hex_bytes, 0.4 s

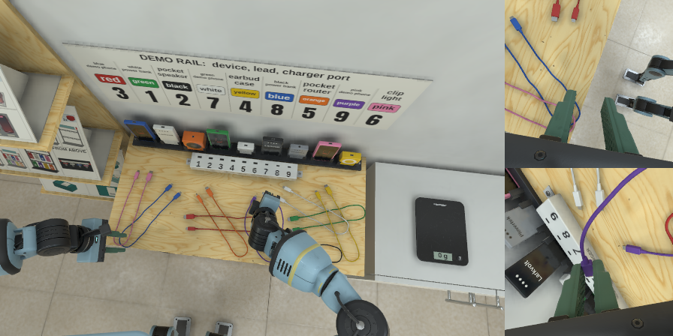R 43 1009 220, 8 78 63, -37 60 -70, 11. L -385 966 76, 41 91 1, 2 0 -100, 30. Base. Camera 1123, 0 95 30, 100 0 0

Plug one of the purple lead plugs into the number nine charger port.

8997148A398A7B118DFFF800800800800800800B92800800800
